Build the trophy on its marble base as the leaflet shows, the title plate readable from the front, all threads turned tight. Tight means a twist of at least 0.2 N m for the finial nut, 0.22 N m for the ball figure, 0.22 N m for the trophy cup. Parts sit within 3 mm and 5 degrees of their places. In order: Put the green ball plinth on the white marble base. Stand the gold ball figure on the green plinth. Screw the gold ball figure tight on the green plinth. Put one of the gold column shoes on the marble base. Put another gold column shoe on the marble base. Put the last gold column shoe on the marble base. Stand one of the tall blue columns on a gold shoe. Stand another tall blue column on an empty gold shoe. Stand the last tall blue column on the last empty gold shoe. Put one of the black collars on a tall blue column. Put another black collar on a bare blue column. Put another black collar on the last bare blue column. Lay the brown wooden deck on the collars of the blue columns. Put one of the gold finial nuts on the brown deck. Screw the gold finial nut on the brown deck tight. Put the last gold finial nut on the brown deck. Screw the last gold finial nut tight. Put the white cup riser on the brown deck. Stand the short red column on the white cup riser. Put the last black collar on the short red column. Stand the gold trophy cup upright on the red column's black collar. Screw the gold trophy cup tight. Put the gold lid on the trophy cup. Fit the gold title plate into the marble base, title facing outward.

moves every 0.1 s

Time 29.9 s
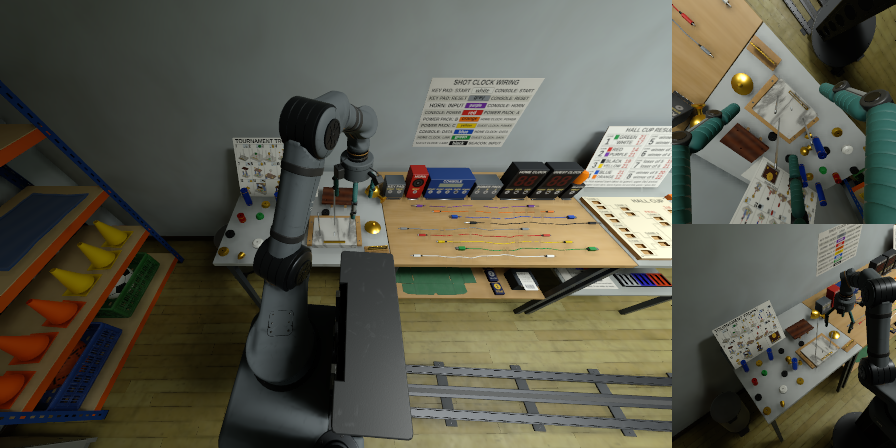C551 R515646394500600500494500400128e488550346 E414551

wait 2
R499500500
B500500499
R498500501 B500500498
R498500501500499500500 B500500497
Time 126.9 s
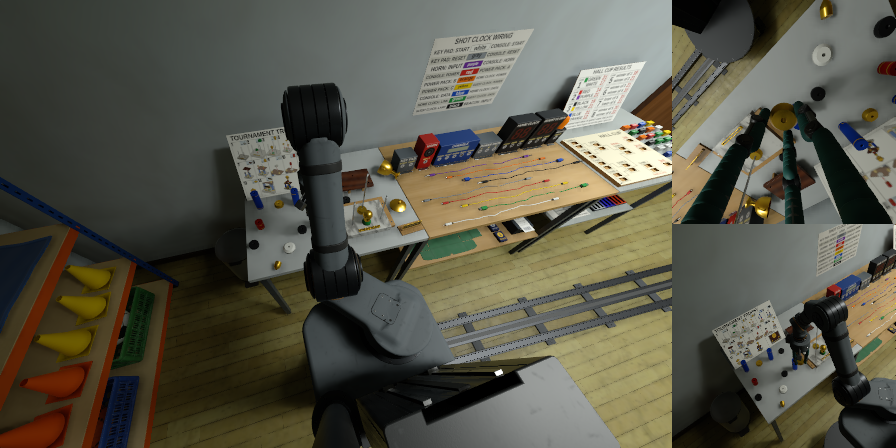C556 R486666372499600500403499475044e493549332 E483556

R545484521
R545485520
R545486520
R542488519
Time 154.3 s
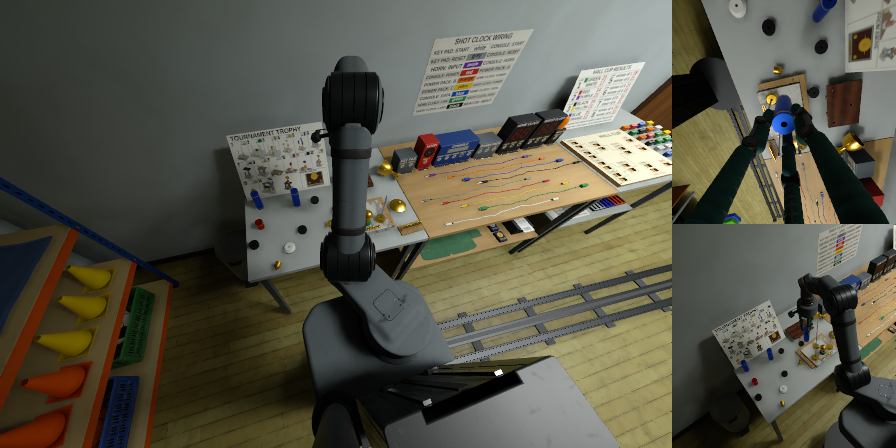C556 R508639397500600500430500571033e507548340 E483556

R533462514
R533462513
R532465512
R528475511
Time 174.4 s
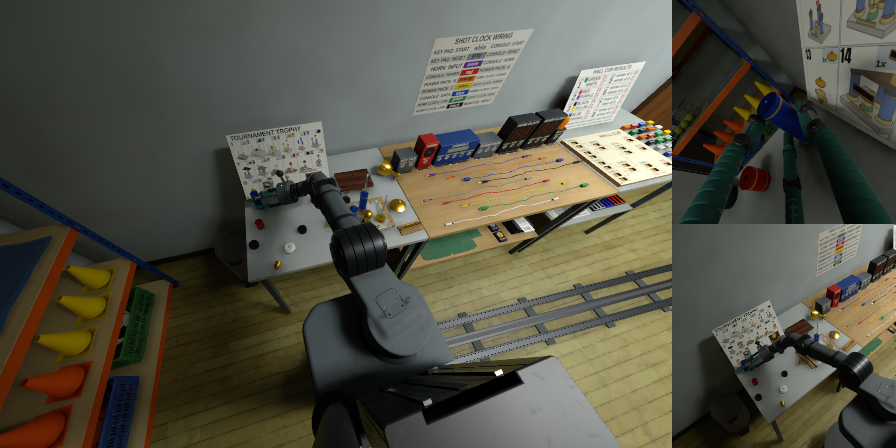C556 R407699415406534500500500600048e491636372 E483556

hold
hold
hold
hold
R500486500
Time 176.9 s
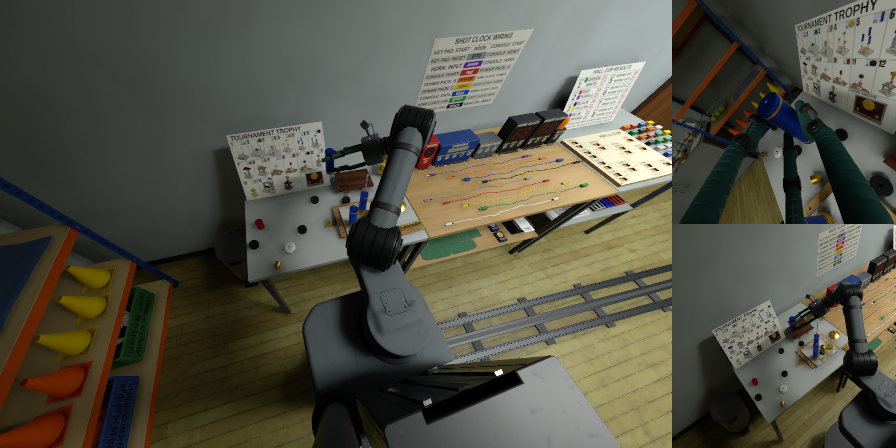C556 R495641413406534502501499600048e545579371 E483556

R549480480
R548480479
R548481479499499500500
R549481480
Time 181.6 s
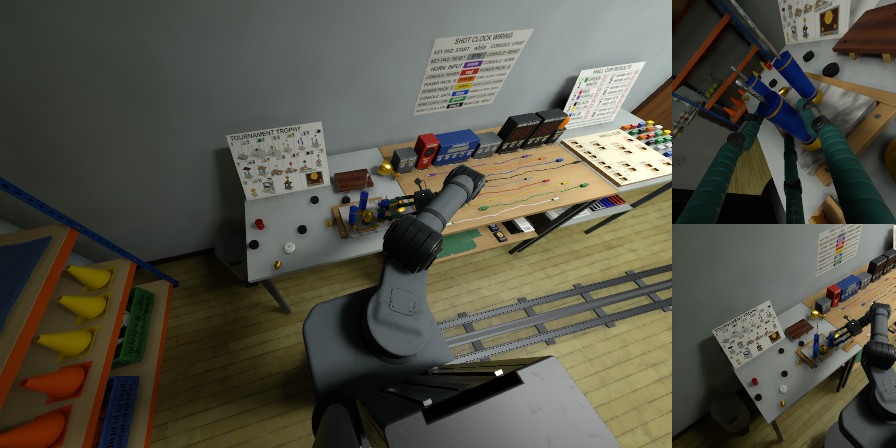C556 R547688392406534501501500600062e591618363 E483556

hold
hold
hold
hold
R513495500
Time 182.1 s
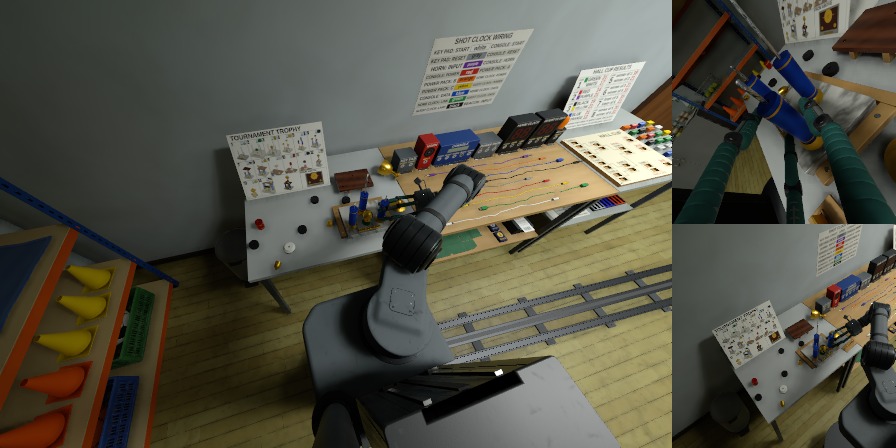C556 R548687392406535500500500600062e591617363 E483556

R526489500
R534478500
R531467500
R519456500
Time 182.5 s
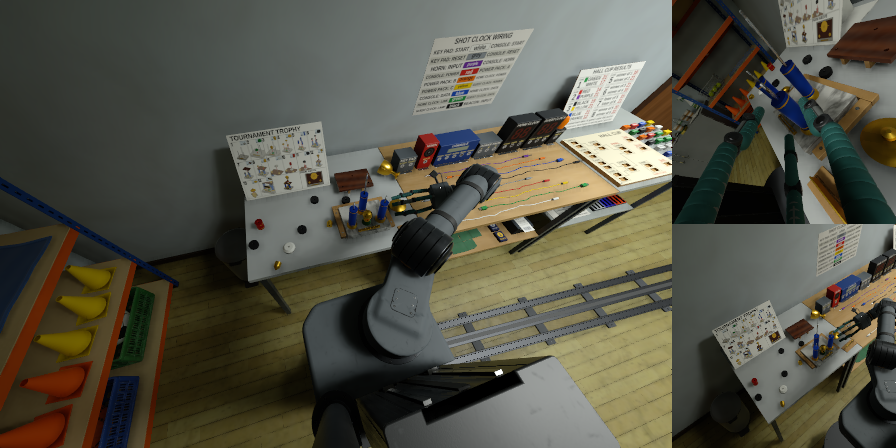C556 R561676392406535501501500600062e598614360 E483556

R505449499
R497447497500500500500
R492450494500499498500
R483465486499499494500e475451494
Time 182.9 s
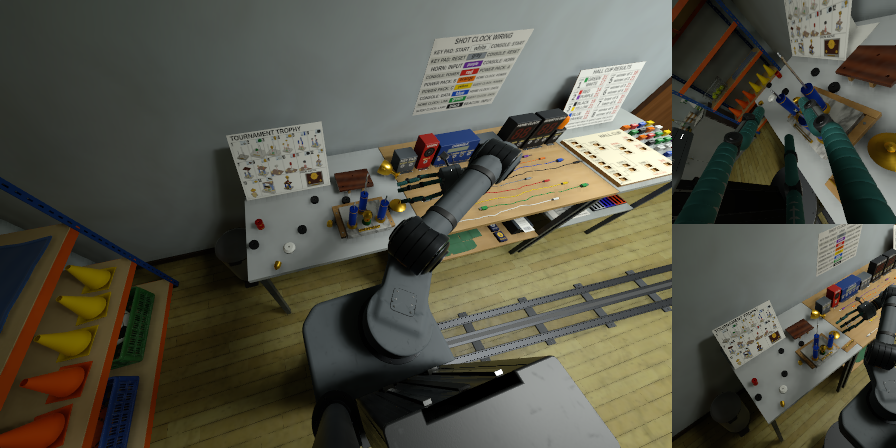C556 R560655390408539502501499600062e596593358 E483556

R473483477499499491500
R465502470499499488500
R463515467499499486500
R463521466499499485500
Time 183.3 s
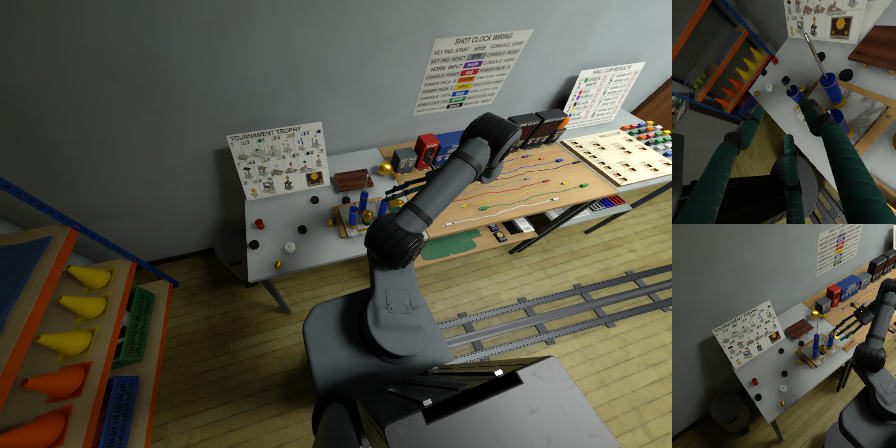C556 R546657378417555502502499600062e579573352 E483556

R463522466499498485500
R463522466499498484500
R463522466499499484500
R461521470499499484500
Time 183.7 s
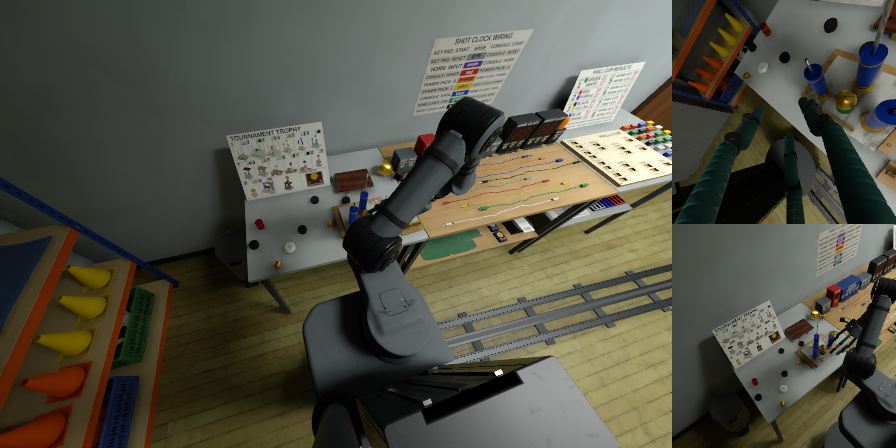C556 R529666363431573502502499600062e561562345 E483556

R459521475499499483500
R456521487499499483500
R454521499499500484500
R454520511499500485500
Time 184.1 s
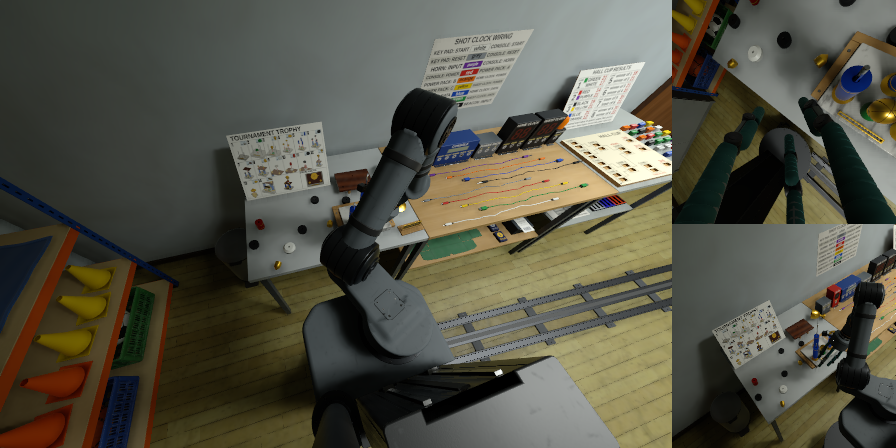C556 R510676359451587500501500600062e537557342 E483556

R455518518500499486500
R456517522500499486500
R456517523501500486500
R455516524501501487500
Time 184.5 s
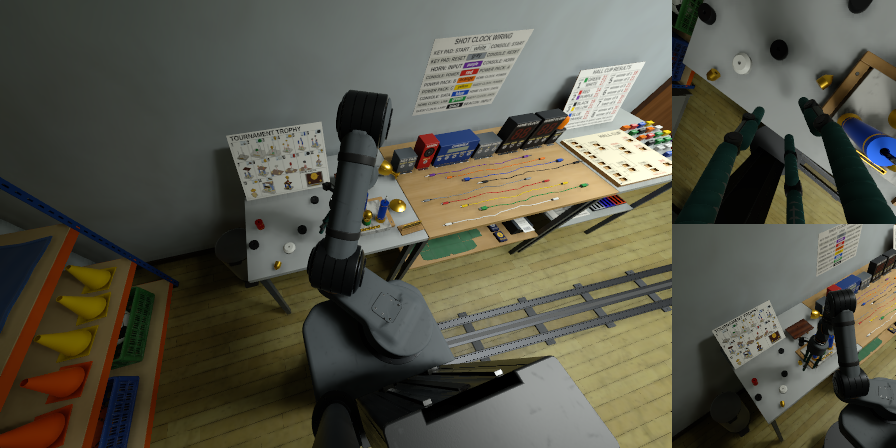C556 R491684368470595499501501600062e512558346 E483556

R455516523501500487500
R457516523501500487500
R458516522501500488500
R459515521501500489500
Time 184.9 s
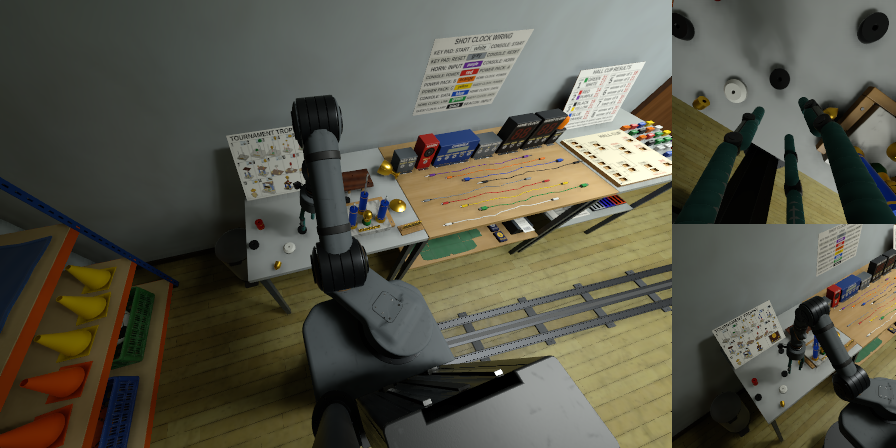C556 R473691378489599499500501600062e490563352 E483556

R460515521501500489500
R469517516501501492500
R482518509501501495500
R494513504
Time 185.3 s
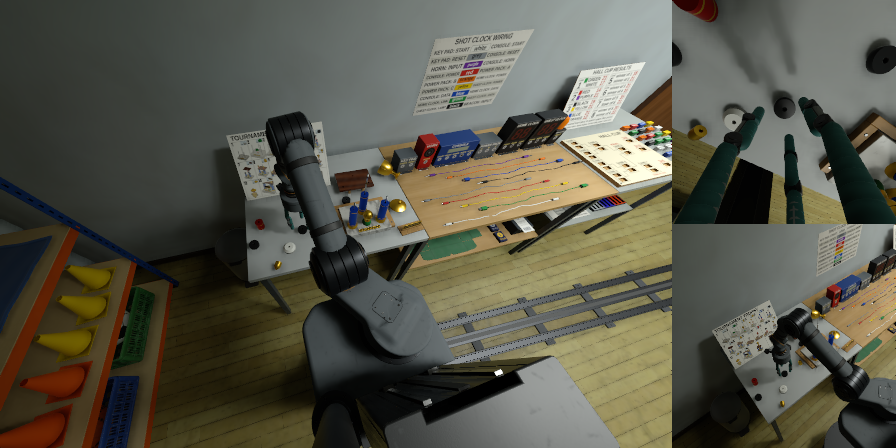C556 R462698383500600499500501600062e475574355 E483556

hold
hold
hold
hold
hold
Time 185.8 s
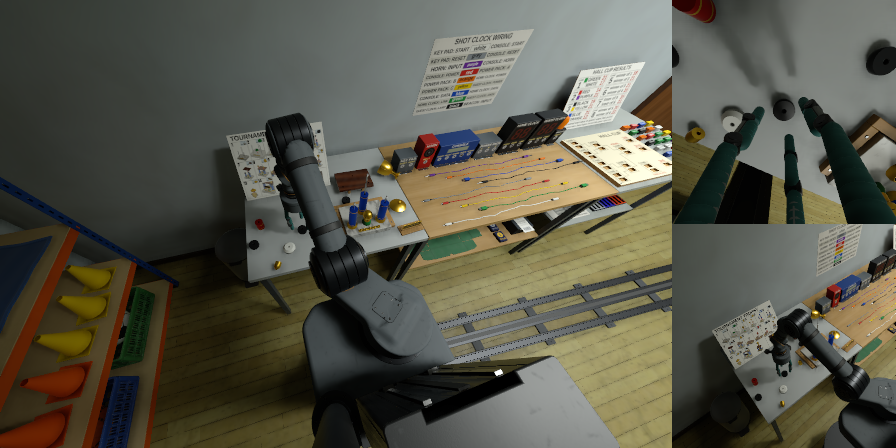C556 R461699384500600500501500600062e475575356 E483556

hold
R501510499
R500520499
R500521500
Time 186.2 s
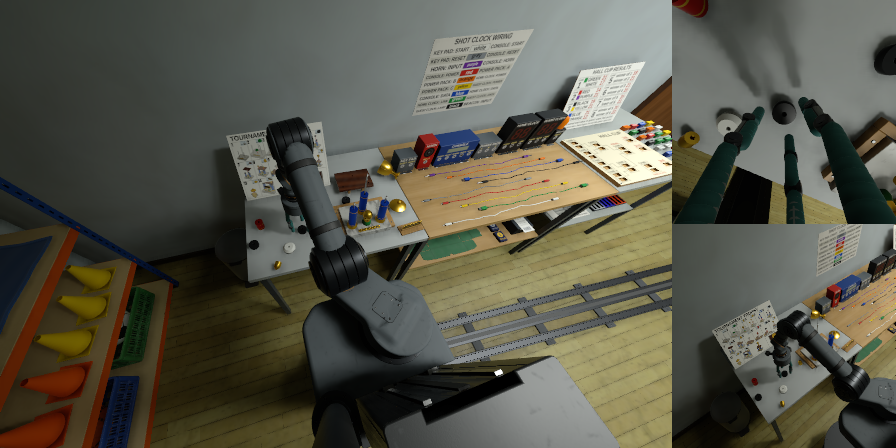C556 R462704383500600500501500600062e474578357 E483556

R500516500
R500511500
R500507499
R500503500
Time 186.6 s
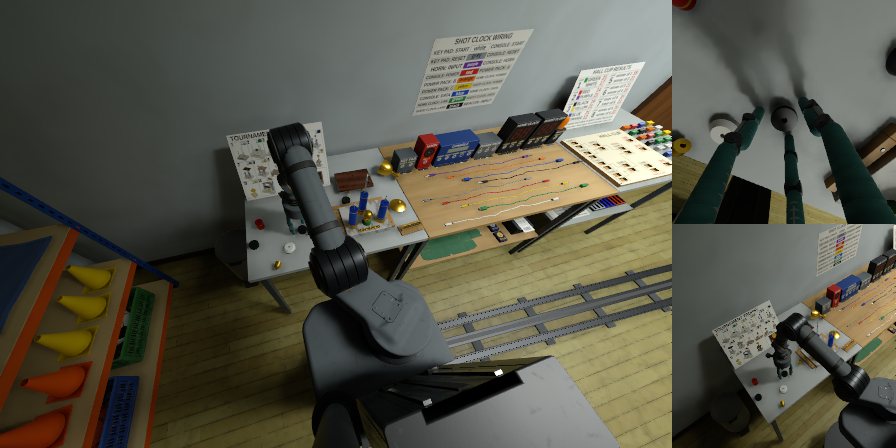C556 R462709383500600500501500600062e473582359 E483556

hold
hold
R500500500500500500474
hold
hold
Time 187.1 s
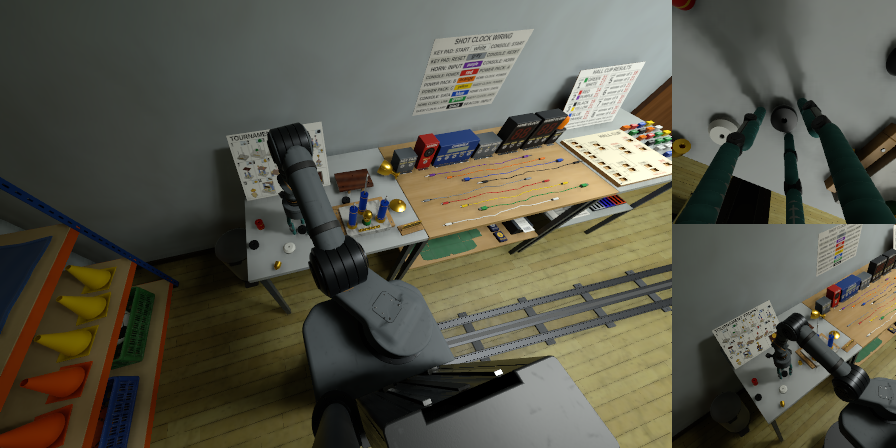C556 R462709383500600500501500600055e473582359 E483556

hold
hold
hold
hold
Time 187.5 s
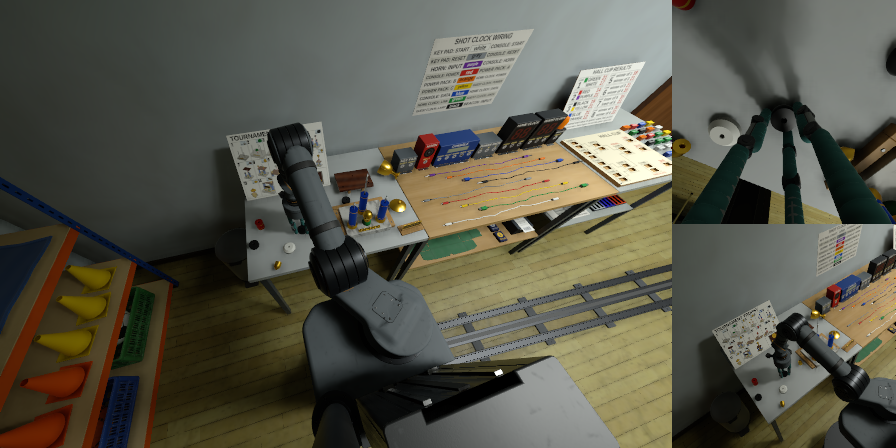C556 R462709383500600500501500600040e473582359 E483556

hold
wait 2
R500487500
R500472500
R503459500
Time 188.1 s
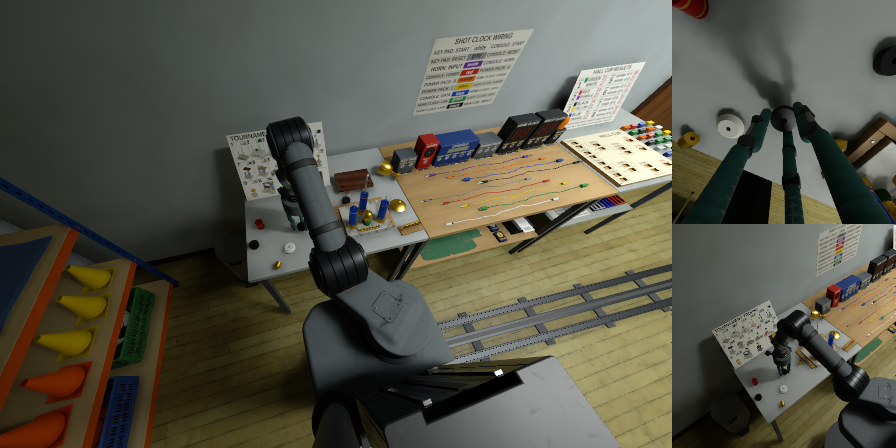C556 R462701383500600500501500600040e474577357 E483556

R508453501
R519455506
R530460511
R538464513
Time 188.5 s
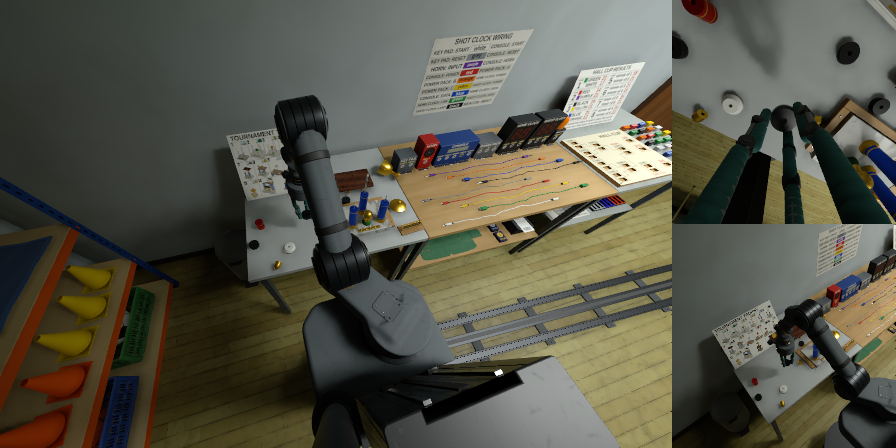C556 R471682386499600501501499600040e483563351 E483556

R541466514
R541467513
R540468513
R540468514
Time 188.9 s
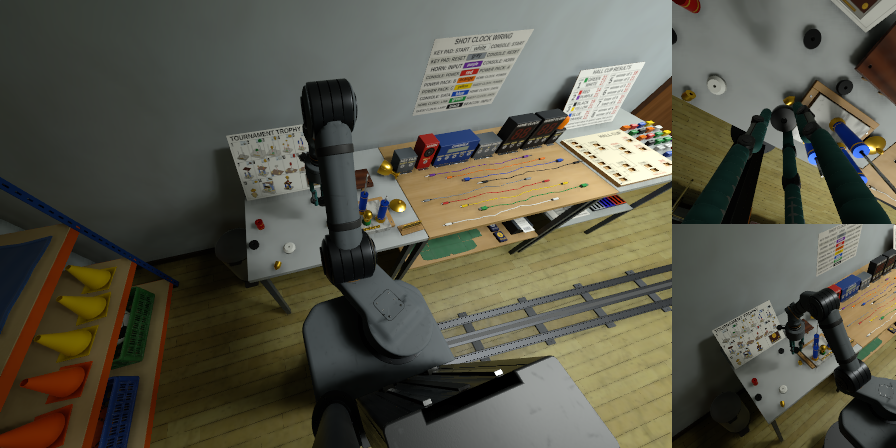C556 R488667392499600500501500600040e496555349 E483556

R541467514
R541467514
R540467513
R540467514
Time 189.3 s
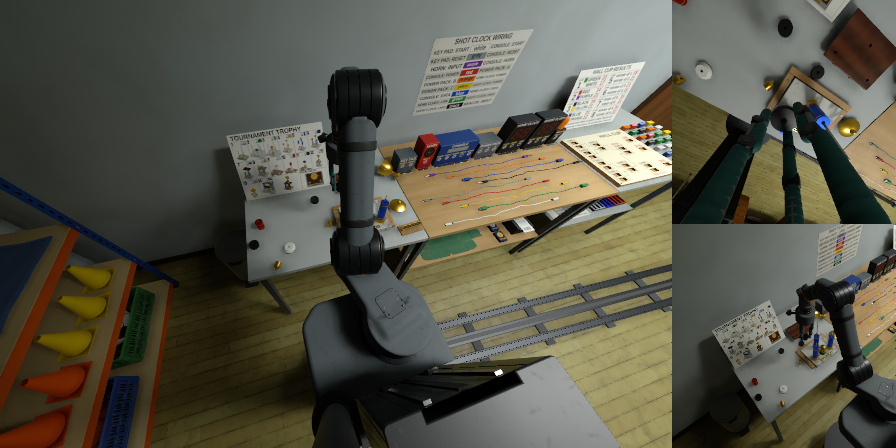C556 R506652398499600500501500600040e508550346 E483556

R540467514
R540468513
R539470513
R534479512
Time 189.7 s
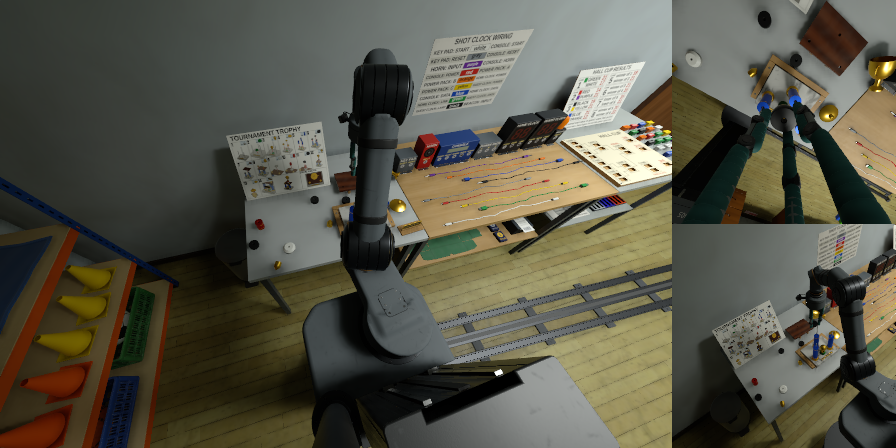C556 R523639403499600500501500600040e518548346 E483556

R527490510
R517506506
R508516503
R502513501
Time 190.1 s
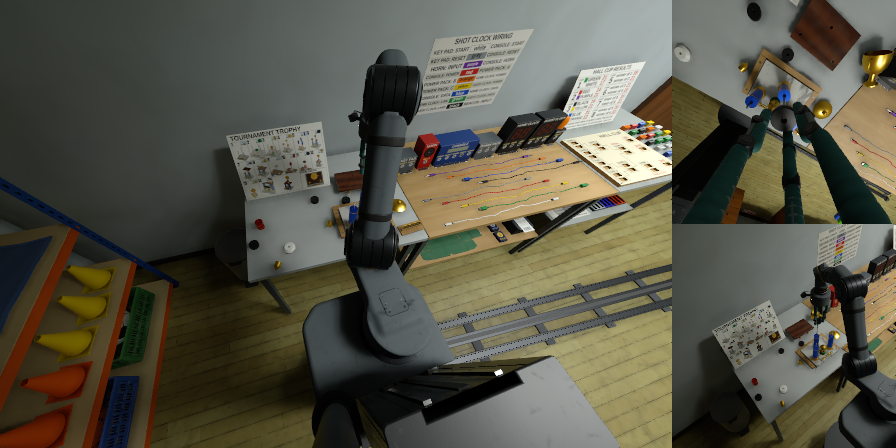C556 R529642405499600499501501600040e523550349 E483556

hold
hold
hold
hold
hold
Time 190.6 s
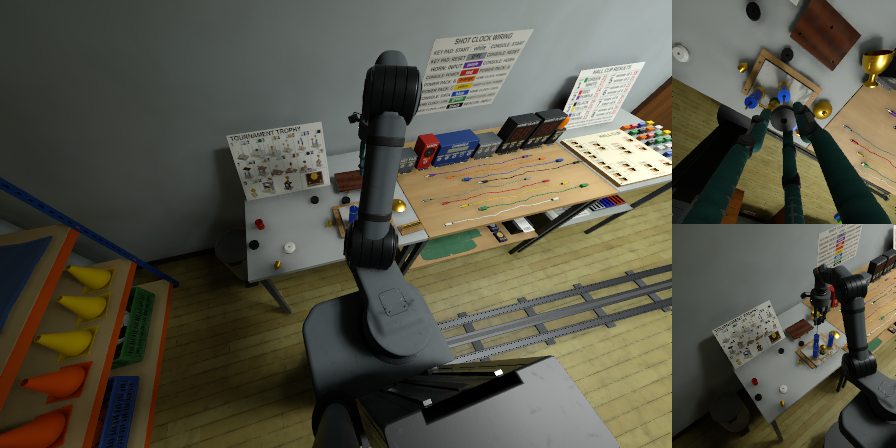C556 R529642405500600500501500600040e523550350 E483556

hold
R500501500
R500503500
R500504500
R500504500
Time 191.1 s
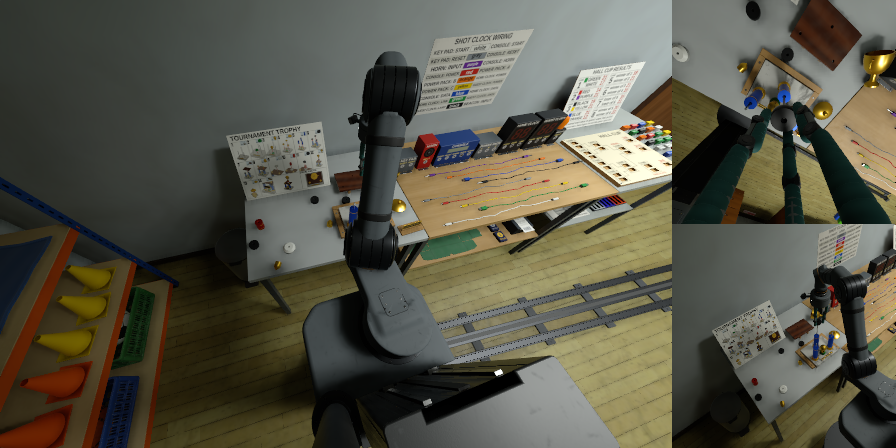C556 R529643405500600500501500600040e523550350 E483556

R500505500
R500505500
R500503501
hold
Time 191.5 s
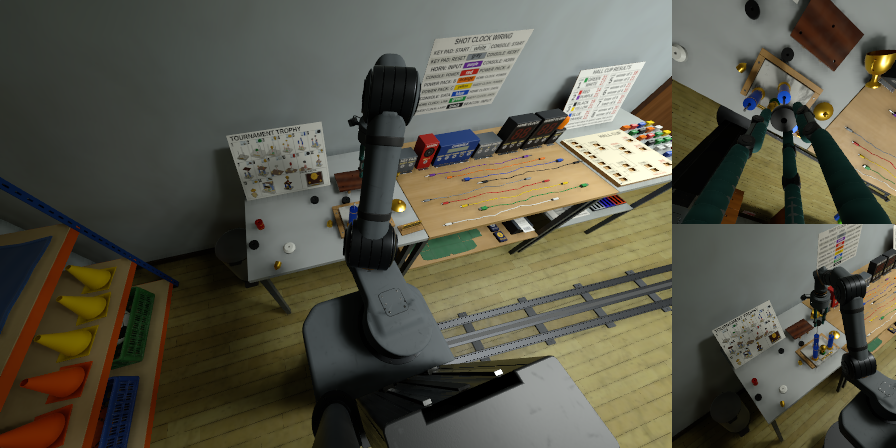C556 R529645405500600500501500600040e523551351 E483556

R500500500
hold
hold
R500511500
R500522500
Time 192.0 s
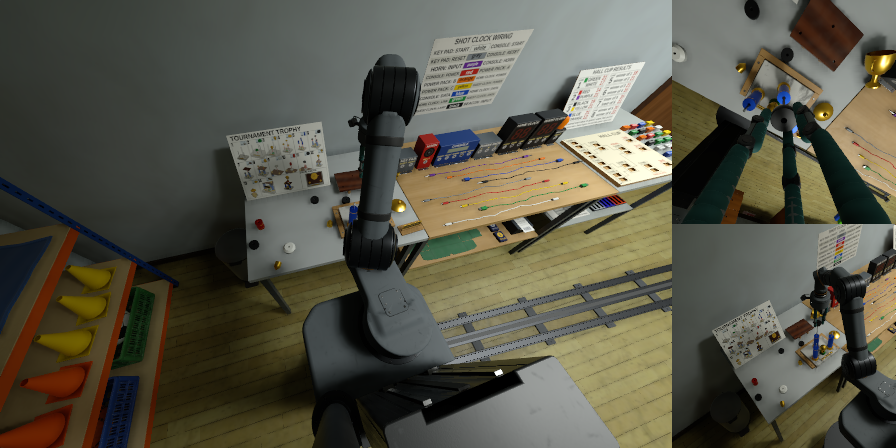C556 R529647406499600500501500600040e523551351 E483556

R500529500500500499500
R500530501
R500531500
R500531500
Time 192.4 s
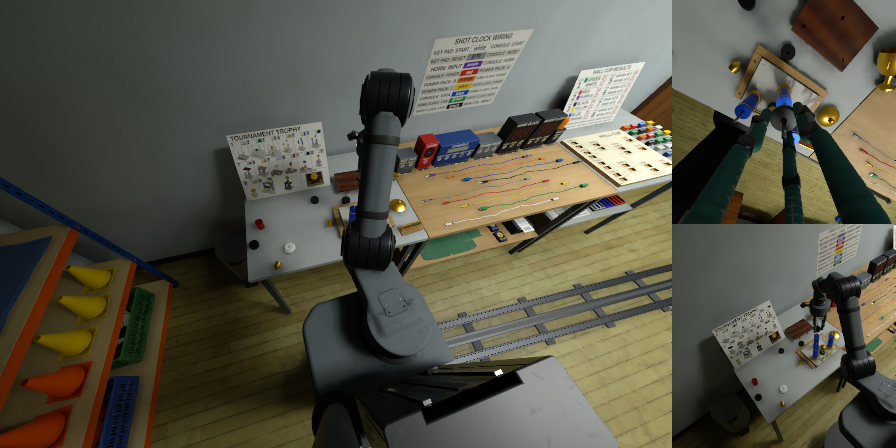C556 R529660405500600499501501600040e522555356 E483556

R500528500
R500522500
R500516500
R500512500500500500512
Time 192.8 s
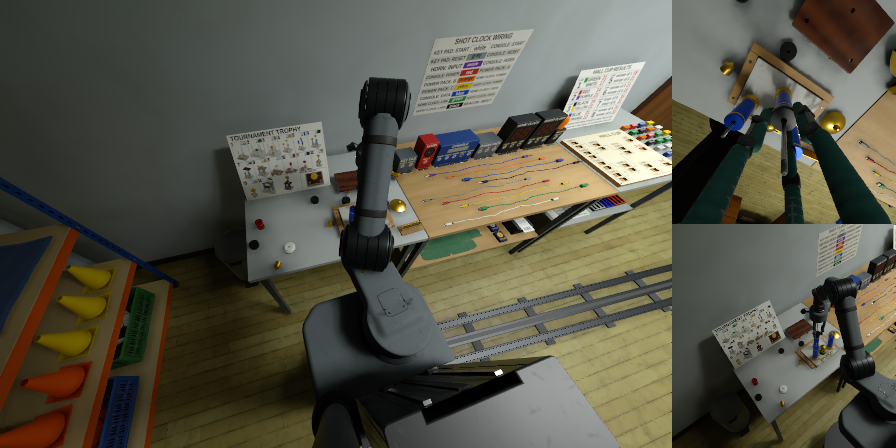C556 R529670405500600500501500600040e523559360 E483556

R500507500
hold
hold
hold
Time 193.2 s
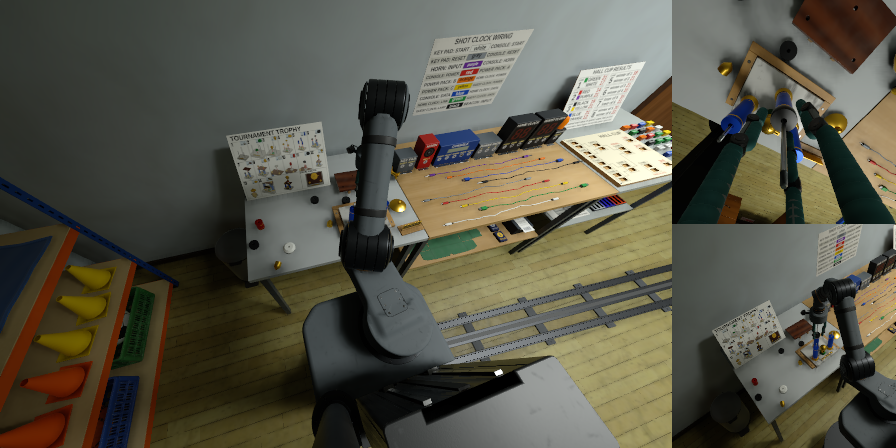C556 R529672405500600500501500600052e523560361 E483556

hold
R499488500
R496477499500500500509
R487478496
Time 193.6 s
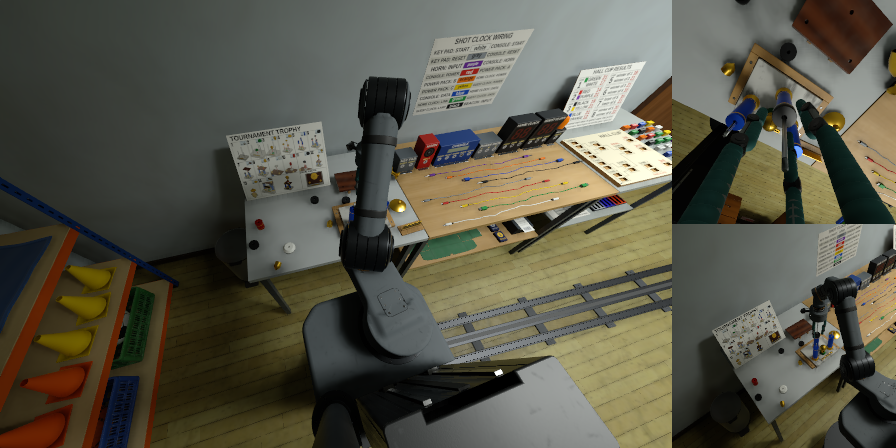C556 R528667405500600500501500600053e522558358 E483556

R475488492
R462501490
R454509490
R451511496
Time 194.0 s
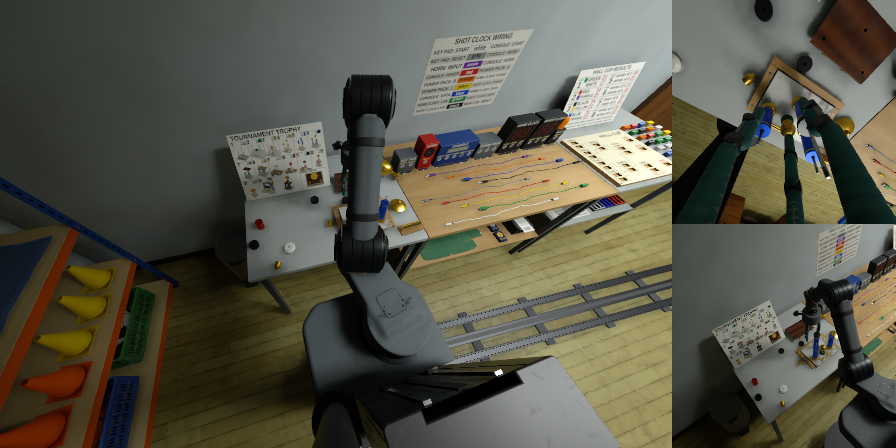C556 R513666401500600500501500600062e513556355 E483556

R452510507
R456509519
R459508529
R461508533
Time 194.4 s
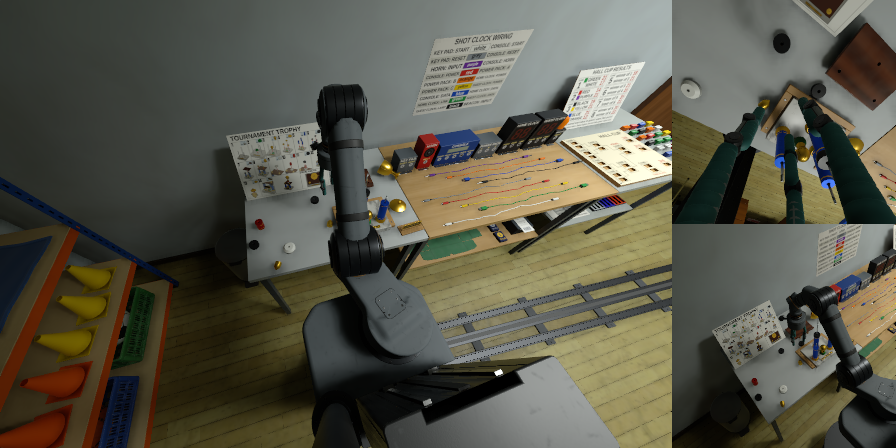C556 R494670409501600499501501600062e501563361 E483556

R461508534
R462508533
R464511531
R474522524
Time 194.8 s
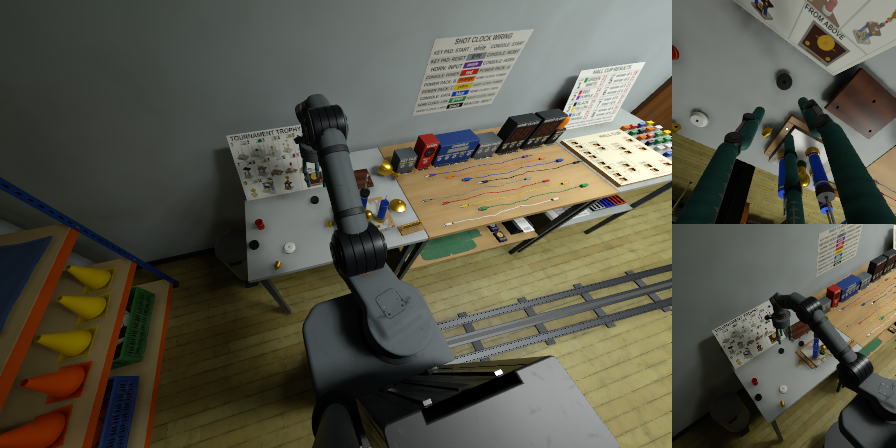C556 R477674422501600499501501600061e493580370 E483556

R485534515
R494544507
R499547504
R501539502
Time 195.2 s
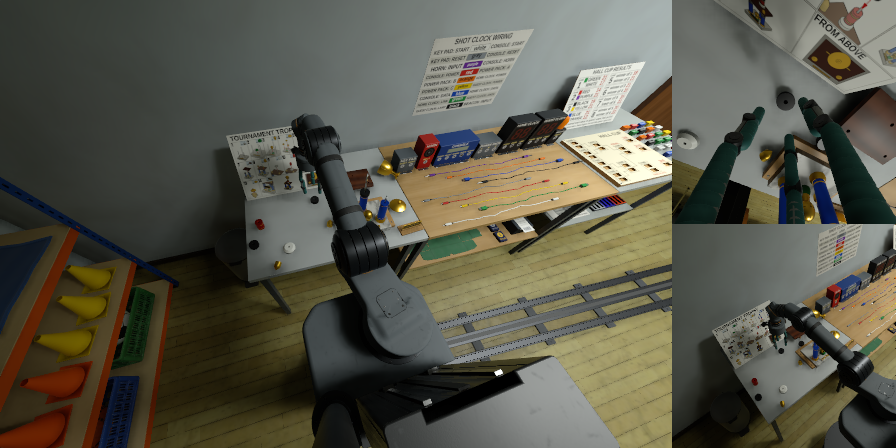C556 R473691426501600499501501600062e490595375 E483556

R501527502
R501514501501500501500
hold
hold
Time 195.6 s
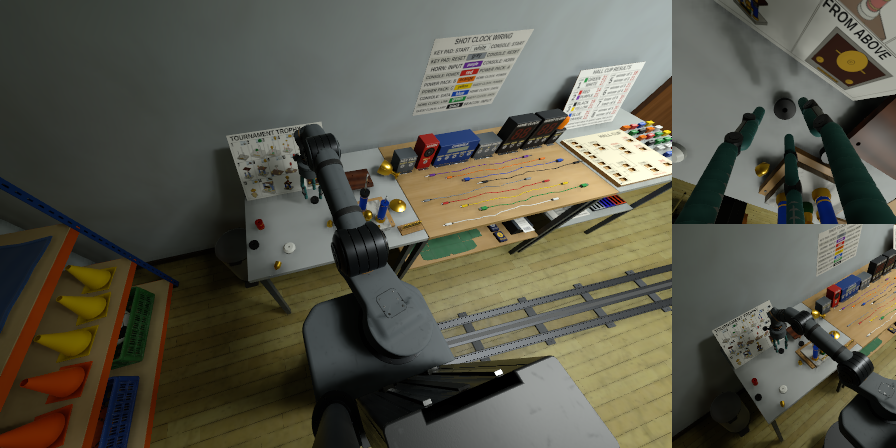C556 R473699426500600500501500600062e490600376 E483556

hold
hold
hold
hold
R500511500
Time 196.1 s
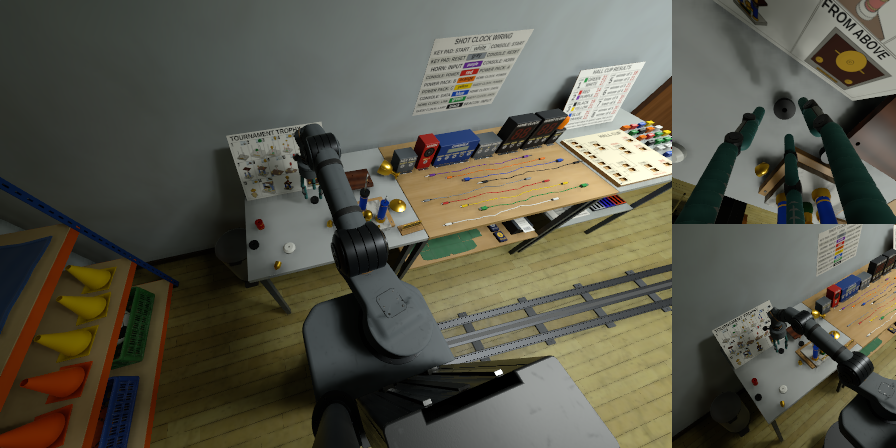C556 R473699426500600500501500600062e490599376 E483556

R500521500
R500522501
R501516502
R501511501
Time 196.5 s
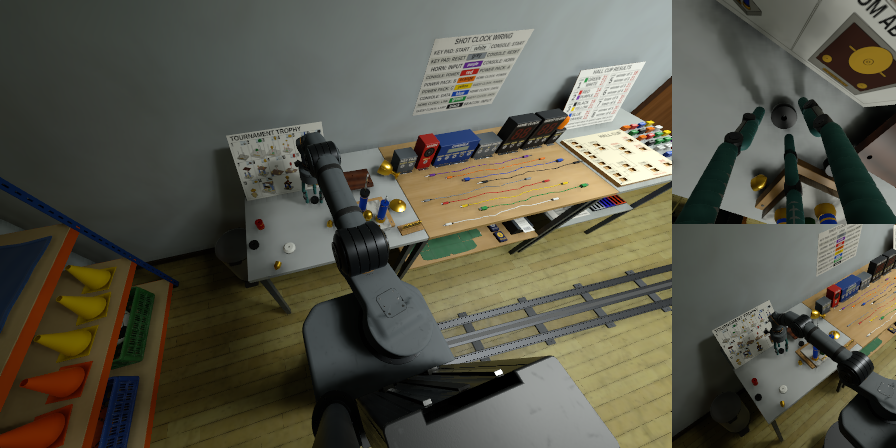C556 R474707426500600500501500600062e490606377 E483556

R500507500
hold
hold
hold
R500500500500500500475
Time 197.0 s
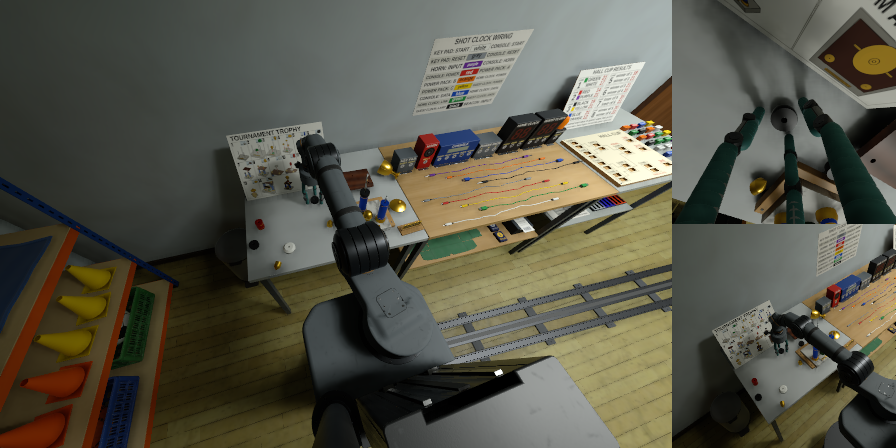C556 R473709426500600500501500600061e490608377 E483556

hold
hold
hold
hold
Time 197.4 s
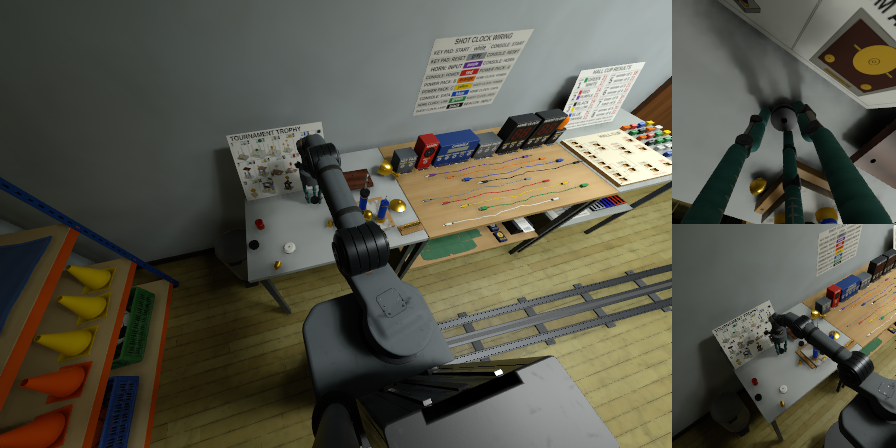C556 R473709426500600500501500600040e490608377 E483556

hold
hold
hold
R500486500
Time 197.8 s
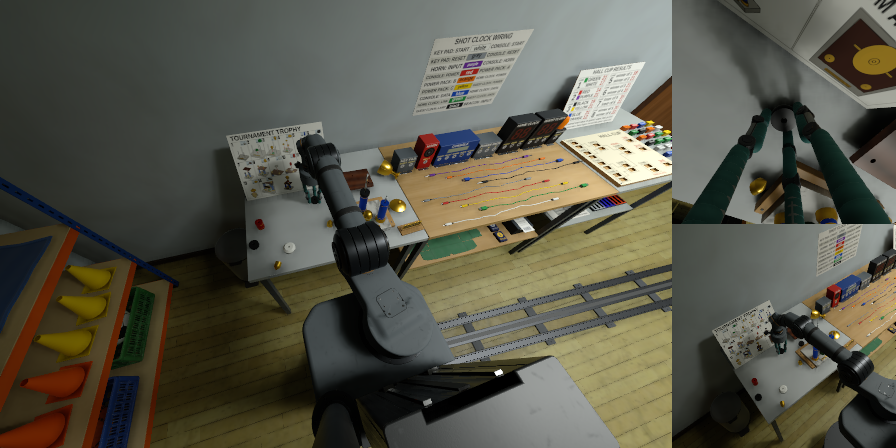C556 R473708426500600500501500600040e490608377 E483556

R500471500
R500457500
R502450498
R508450492
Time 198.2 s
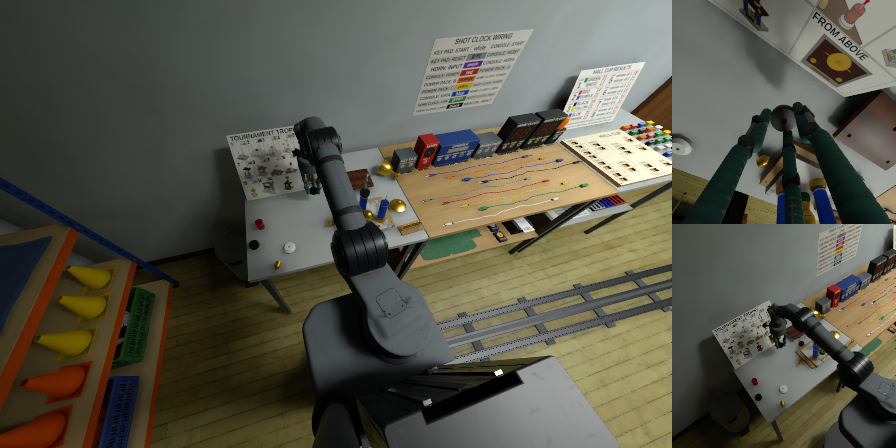C556 R474689426500600501501499600040e490594375 E483556

R517455483
R527464474
R534473468
R537478466
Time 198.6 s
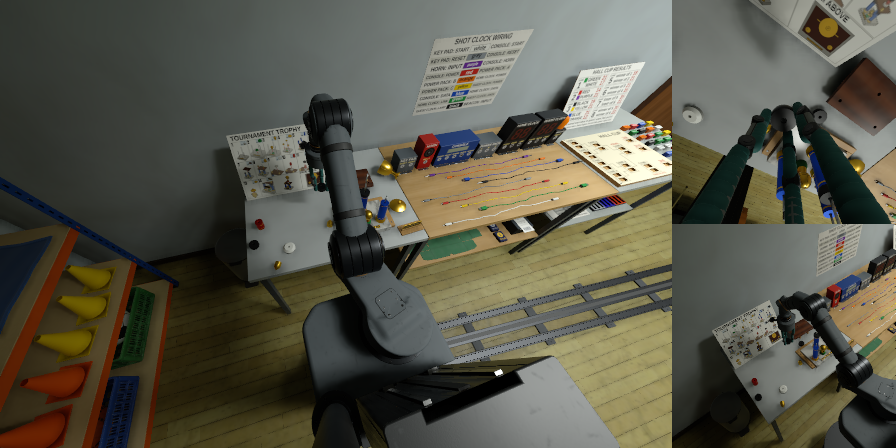C556 R486675415499600501501499600040e496572366 E483556

R537478465
R537478465
R537478465
R537479465
